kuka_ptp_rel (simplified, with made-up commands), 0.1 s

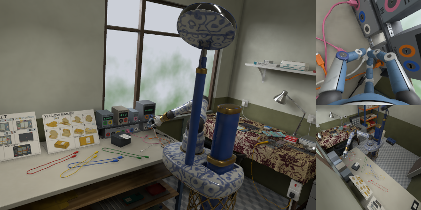R joints 60 72 53 92 7 5 -9, 699 -118 87, 72 35 -59, 59 -77 26, 7, tips 0 -15 146, 5 3 142, -9 10 145. Torso joints 529. Base. Camera -873 1087 818, 75 -61 -26, -61 -79 9

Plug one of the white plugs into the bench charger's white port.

PTP_REL {A1 0.65, A2 0.66, A3 0.10, A4 2.09, A5 0.60, A6 -4.56, A7 0.74}
GRIP(0.0)
